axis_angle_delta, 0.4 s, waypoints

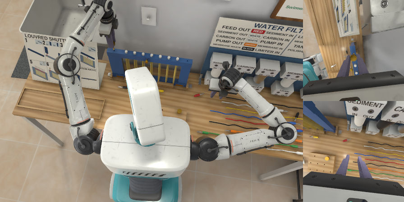R 363 -331 984, 16 -1 -99, -10 -100 0, 34. L 564 211 1106, 0 0 -100, 99 -10 0, 26. Base. Camera -210 -33 2106, 42 2 -91, 6 -100 0

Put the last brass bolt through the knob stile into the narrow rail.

right position: 0.0 0.0 0.0
left position: -0.1 0.0 -0.5; gripper: 1.4
base: 0.0 0.0 0.0
